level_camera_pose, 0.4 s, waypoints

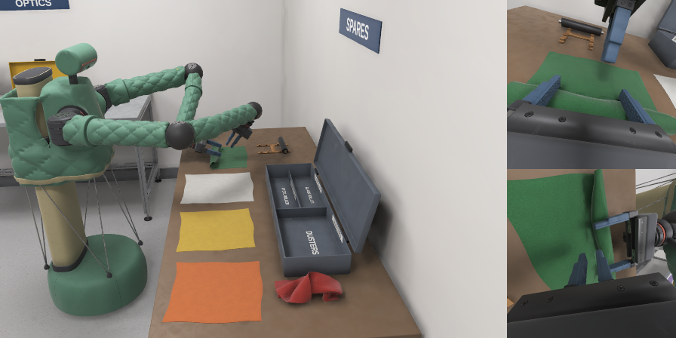R -132 813 2075, -58 82 -3, -82 -58 -4, 18. L -191 850 2091, 93 38 5, 6 0 -100, 109. Base. Camera 1686, -1 42 91, 100 2 0
R467703769442582497418442496018 L452712773593538505506500400109 B500500500

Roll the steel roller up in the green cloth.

L455713773592538505506500400109
